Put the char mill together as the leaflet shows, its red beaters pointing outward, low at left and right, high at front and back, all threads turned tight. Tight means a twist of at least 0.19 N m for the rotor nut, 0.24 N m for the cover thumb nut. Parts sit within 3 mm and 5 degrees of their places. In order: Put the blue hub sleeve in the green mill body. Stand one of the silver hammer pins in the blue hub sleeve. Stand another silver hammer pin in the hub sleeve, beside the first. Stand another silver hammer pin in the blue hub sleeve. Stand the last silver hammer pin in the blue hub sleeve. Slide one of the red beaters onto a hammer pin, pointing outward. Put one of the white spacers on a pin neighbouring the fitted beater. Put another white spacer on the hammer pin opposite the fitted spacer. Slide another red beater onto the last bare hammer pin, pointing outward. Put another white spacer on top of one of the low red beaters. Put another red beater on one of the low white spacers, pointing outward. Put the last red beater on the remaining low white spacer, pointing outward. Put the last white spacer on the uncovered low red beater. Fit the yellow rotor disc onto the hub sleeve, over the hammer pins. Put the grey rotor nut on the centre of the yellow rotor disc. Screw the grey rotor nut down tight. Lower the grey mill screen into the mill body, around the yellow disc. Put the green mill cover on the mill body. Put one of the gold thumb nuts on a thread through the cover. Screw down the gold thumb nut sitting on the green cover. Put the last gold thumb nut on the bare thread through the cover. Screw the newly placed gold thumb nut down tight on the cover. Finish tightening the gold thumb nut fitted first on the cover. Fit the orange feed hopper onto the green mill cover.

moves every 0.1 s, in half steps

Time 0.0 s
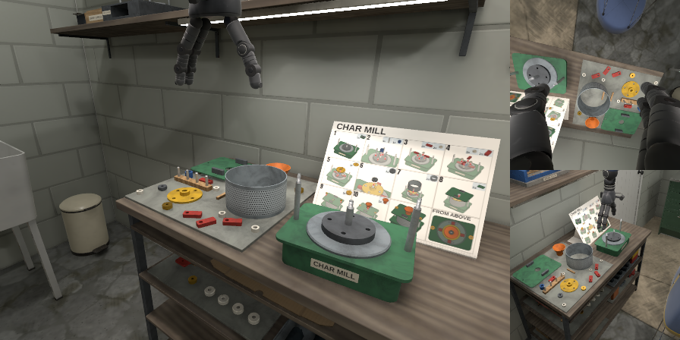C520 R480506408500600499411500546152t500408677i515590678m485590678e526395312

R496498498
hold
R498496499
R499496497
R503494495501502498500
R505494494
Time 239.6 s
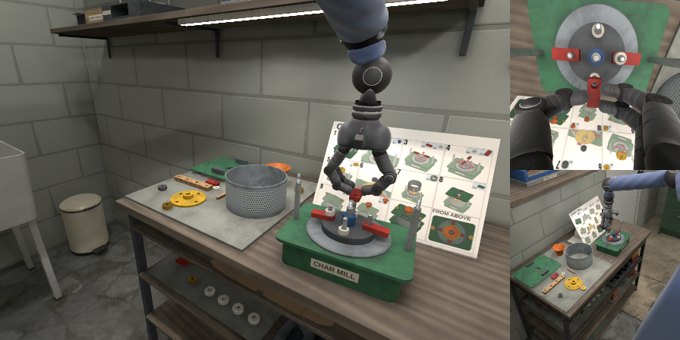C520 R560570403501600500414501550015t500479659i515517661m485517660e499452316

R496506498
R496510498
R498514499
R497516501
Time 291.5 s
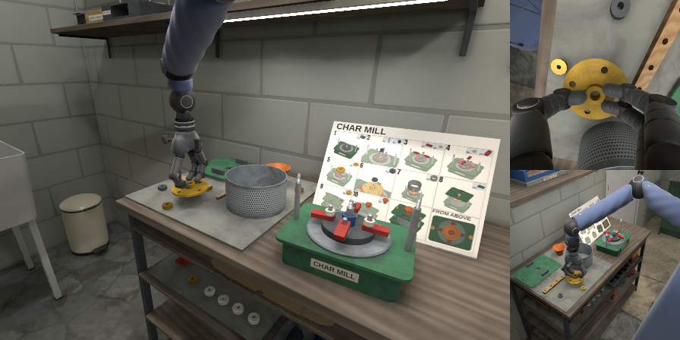C520 R449588459500600500537500593022t500476659i515521660m485521660e486460366

R531426478
R541422471500498500500
R551424465
R558430460498498499500e514460445
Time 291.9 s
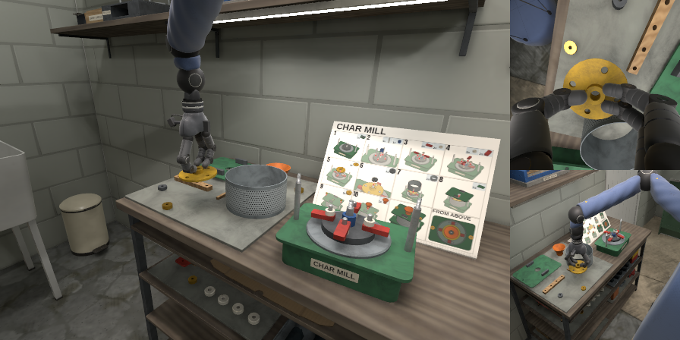C520 R458573452500600500536500593022t500476659i515521661m485521660e490450355

R564438456498496499500e513462442
R569446452e513470437
R572452449500498500500e512472436
R578456447500496500500e503450441
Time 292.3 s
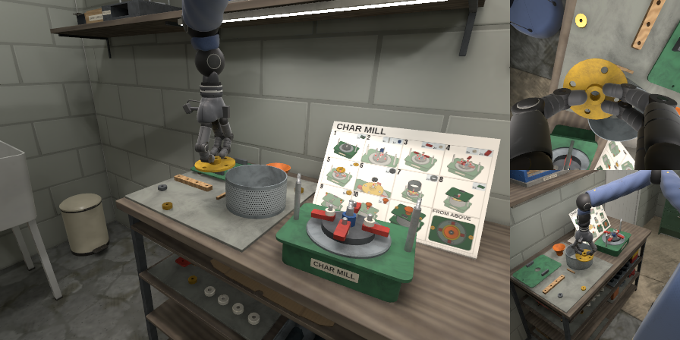C520 R474562442500600500534500594022t500476659i515521661m485521660e493442341

R581462444e500450442
R582464443498496499500e505472440
R582466443e507486441
R584466444500496500500e506488443
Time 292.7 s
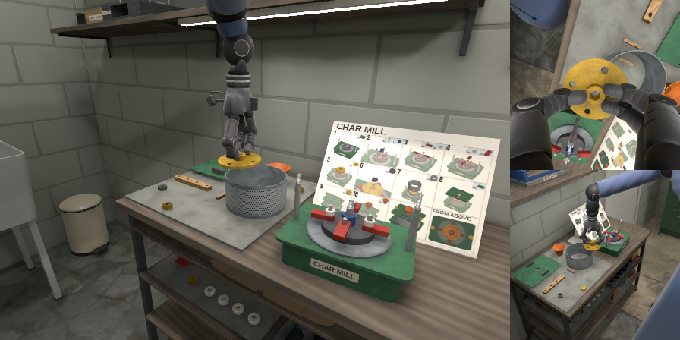C520 R492556430500600500531500595022t500476659i515521661m485521660e494434327

R582468443e505492445
R582470443499498497500e504494453
R582472443499496497500e503496454
R583474441e502496456
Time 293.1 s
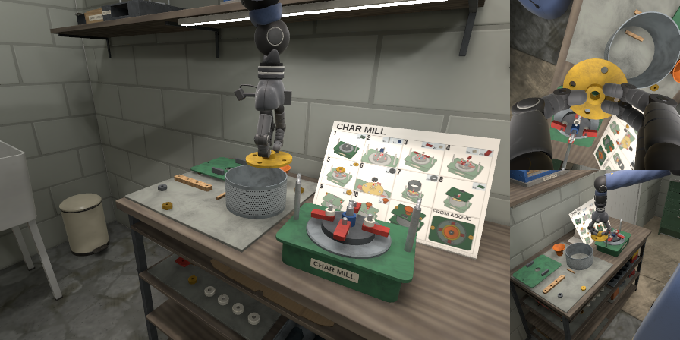C520 R511551417499600500528500596022t500476659i515521661m485521660e494432314

R583476441498498499500e501498462
R582482443498496499500e501502471
R581490444498496499500e503506477
R578500447497496501500e504512487
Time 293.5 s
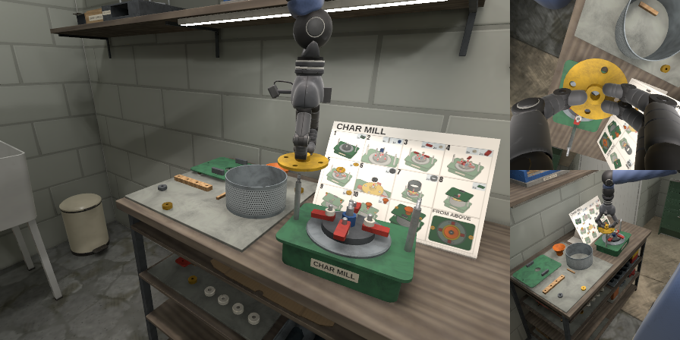C520 R530548405499600500525501597022t500476659i515521661m485521660e495432306

R572510449497498501500e506518496
R565520454497498501500e507522504
R556524459497498501500e511534505
R546528467497498501500
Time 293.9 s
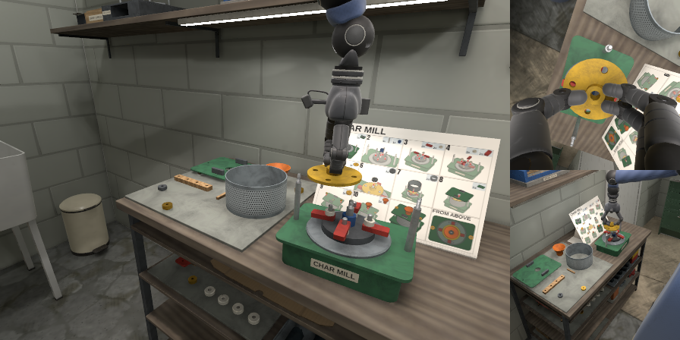C520 R545553395496600498523503597022t500476659i515521661m485521660e496436304

R536530473
R525526481t500513492
R516522486498500499500
R506514492
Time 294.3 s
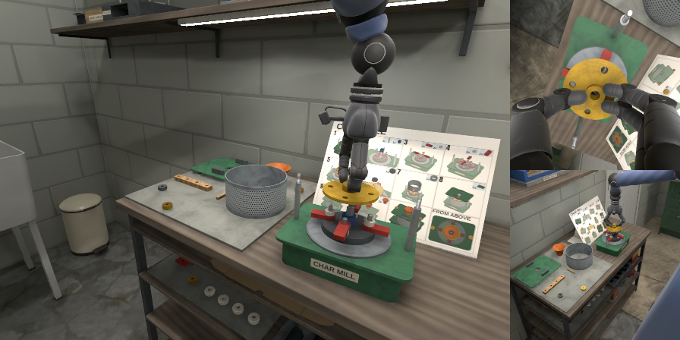C520 R552561390495600497523504597022t500476659i515521661m485521660e497441305

R502508496
hold
hold
hold
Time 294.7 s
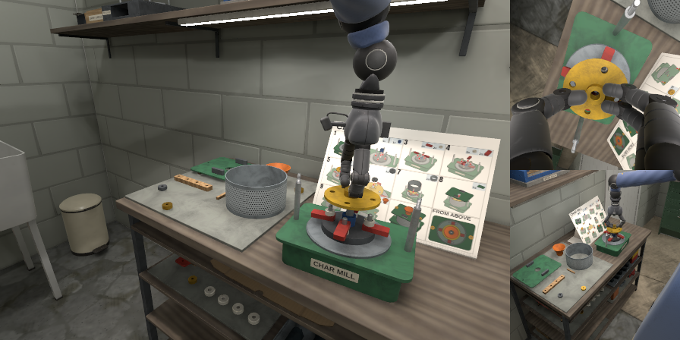C520 R553563389496600497523504597022t500476659i515521661m485521660e498442305

R497492501
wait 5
R495490502
hold
hold
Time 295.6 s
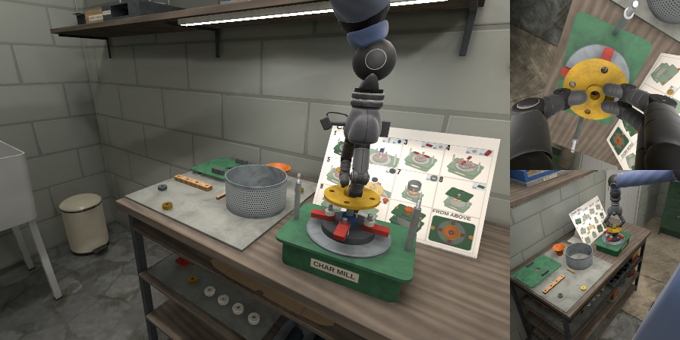C520 R553563390496600497523504597022t500476659i515521661m485521660e498442305

hold
R498498499502500501500
R501502498503500504500
R501506498
R497508501
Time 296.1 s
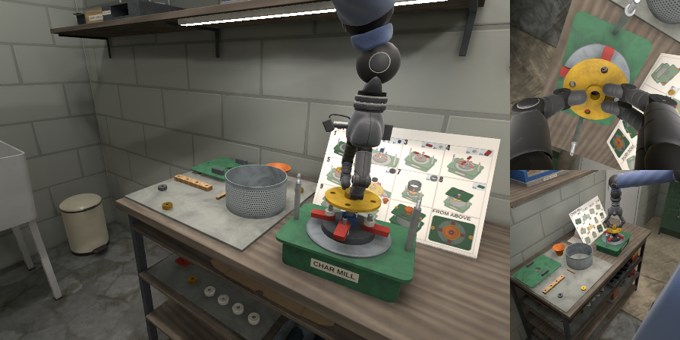C520 R554564389494600498523504597022t500476659i515521661m485521660e498444305

R496516500
R496522500
R496524498e504520513
R498522499e504516515
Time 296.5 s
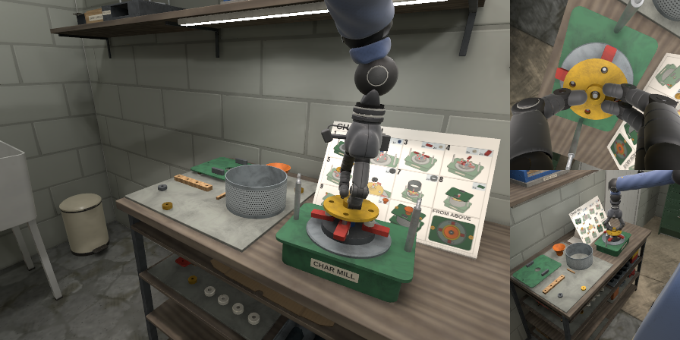C520 R553570389494600498523504597022t500476659i515521661m485521660e499447306

R497514501
R496504500
R496496500
hold
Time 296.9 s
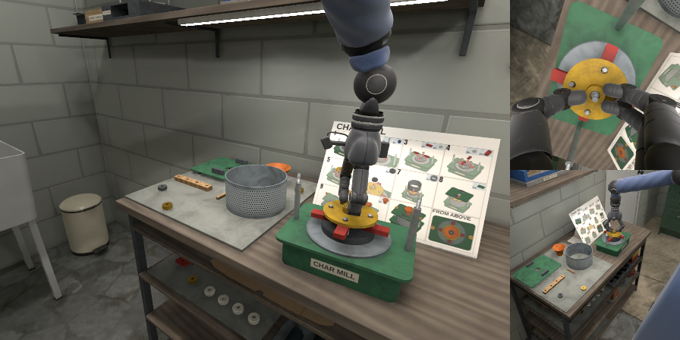C520 R553573389494600498523503597022t500476659i515521661m485521660e499448306

hold
R497500501t500507496i500495498m500495498
Rt500500501i500499500m500499500
Rt500498500i500502500m500502500
